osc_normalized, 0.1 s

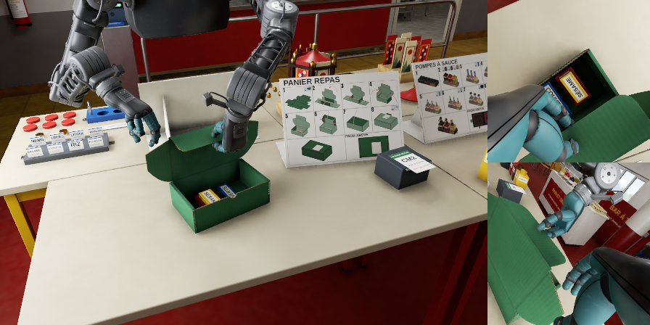R 416 -255 1035, 8 5 -100, 82 56 9, 40, tips 15 19 125, 23 74 126, 6 74 126, -10 40 66. L 470 -79 1016, -90 -10 -42, -41 -4 91, 0, tips 15 -38 123, 23 -52 124, 6 -50 125, -10 -41 57. Base. Camera 1310 -397 1474, -78 37 -51, 44 90 -3

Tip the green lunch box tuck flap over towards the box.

[0.000, 0.000, 0.000, 0.000, 0.000, 0.000, 0.17, 0.000, 0.000, 0.000, 0.000, 0.000, 0.000, 0.000, 0.000, 0.000, 0.000, 0.000, 0.000, 0.000, 0.000, 0.000, 0.000, 0.000, 0.000, 1.00, 0.000, 0.000, 0.000, 0.000, 0.000, 0.000, 0.000, 0.000, 0.000, 0.000, 0.000, 0.000, 0.000, 0.000, 0.000]
